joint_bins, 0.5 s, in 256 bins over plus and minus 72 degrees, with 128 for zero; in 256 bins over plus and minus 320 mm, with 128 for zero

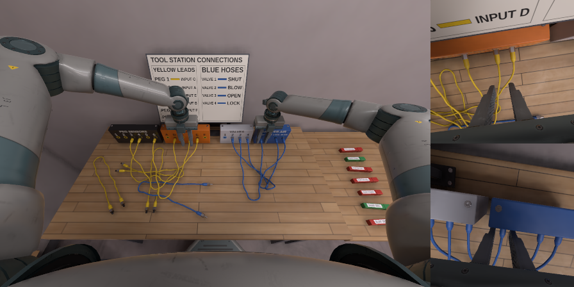R joints 77 40 -96 90 79 -74 52, 645 -254 63, 2 0 -100, 0 -100 0, 30. L joints 99 27 -122 103 92 -61 73, 586 137 118, 0 0 -100, 0 -100 0, 30. Torso joints 833. Base. Head 0 52. Camera 133 -1 701, 61 0 -79, 0 -100 0

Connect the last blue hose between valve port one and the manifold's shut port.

130 131 128 136 129 125 128 60 128 128 128 128 128 128 128 60 128 128 128 128 128 128
